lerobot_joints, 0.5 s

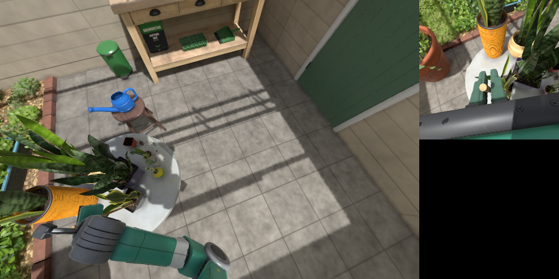R joints 70 8 -129 140 28 -89 155, 151 400 1019, -2 75 -66, 99 10 9, 8. Torso joints 313. Camera 256 3 1521, 36 2 -93, 5 -100 0
{"j1.pos": 69.8, "j2.pos": 7.6, "j3.pos": -128.8, "j4.pos": 139.6, "j5.pos": 27.8, "j6.pos": -88.8, "j7.pos": 154.8, "grip.pos": 7, "t1.pos": 312.8}

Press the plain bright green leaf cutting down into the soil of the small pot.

{"j1.pos": 69.8, "j2.pos": 7.3, "j3.pos": -128.5, "j4.pos": 139.7, "j5.pos": 27.8, "j6.pos": -89.2, "j7.pos": 154.6, "grip.pos": 7, "t1.pos": 312.8}
